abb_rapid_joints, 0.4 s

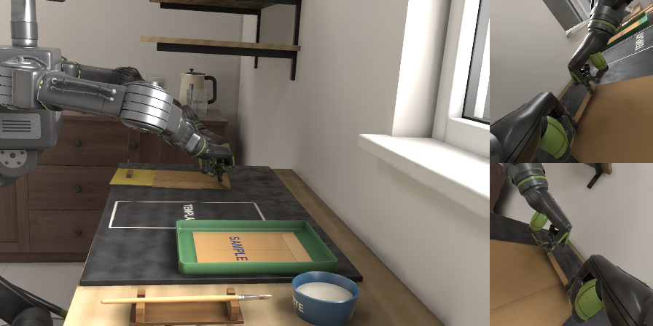R joints 87 39 -109 110 19 -41 80, 533 -49 34, 31 17 -94, 81 47 35, 0, tips 21 44 80, 17 47 124, 6 43 74, -10 40 67, -22 39 60. L joints 83 42 -103 97 66 -15 18, 546 52 34, 24 -29 -93, -57 73 -38, 0, tips 21 -43 81, 18 -43 123, 6 -44 74, -10 -40 66, -22 -39 60. Torso joints 318. Base. Camera 216 -1454 413, 26 94 -22, 97 -25 6
T_ROB_R: MoveAbsJ [86.8,38.6,-108.7,109.5,19.0,-41.1,80.3], vmax, fine, tool0;
T_ROB_R: g_MoveTo 0.0;
T_ROB_R: Set_thumb [21.2,44.0,80.4];
T_ROB_R: Set_index [17.3,47.3,124.2];
T_ROB_R: Set_middle [6.3,43.4,74.1];
T_ROB_R: Set_ring [-10.3,39.8,66.7];
T_ROB_R: Set_little [-22.1,38.9,59.9];
T_ROB_L: MoveAbsJ [82.7,42.1,-102.7,97.1,66.0,-14.8,17.7], vmax, fine, tool0;
T_ROB_L: g_MoveTo 0.0;
T_ROB_L: Set_thumb [20.7,-43.0,80.6];
T_ROB_L: Set_index [18.0,-43.2,122.8];
T_ROB_L: Set_middle [5.8,-43.8,73.9];
T_ROB_L: Set_ring [-10.3,-40.4,66.1];
T_ROB_L: Set_little [-22.0,-38.6,59.7];
Set_torso [317.6];
Set_base [0.0,0.0,0.0];

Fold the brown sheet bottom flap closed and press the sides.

T_ROB_R: MoveAbsJ [86.4,38.5,-108.6,110.1,19.4,-41.9,80.0], vmax, fine, tool0;
T_ROB_R: Set_thumb [21.8,44.1,80.5];
T_ROB_R: Set_index [17.0,47.1,123.8];
T_ROB_R: Set_middle [6.6,43.8,73.8];
T_ROB_R: Set_ring [-10.3,39.8,66.6];
T_ROB_R: Set_little [-21.8,38.8,60.2];
T_ROB_L: MoveAbsJ [80.8,40.8,-104.1,94.9,65.8,-14.5,17.1], vmax, fine, tool0;
T_ROB_L: Set_thumb [21.5,-44.7,80.5];
T_ROB_L: Set_index [16.0,-53.0,124.8];
T_ROB_L: Set_middle [6.1,-43.5,74.6];
T_ROB_L: Set_ring [-10.3,-40.4,66.0];
T_ROB_L: Set_little [-21.9,-38.1,60.4];
Set_base [0.1,-0.1,0.0];
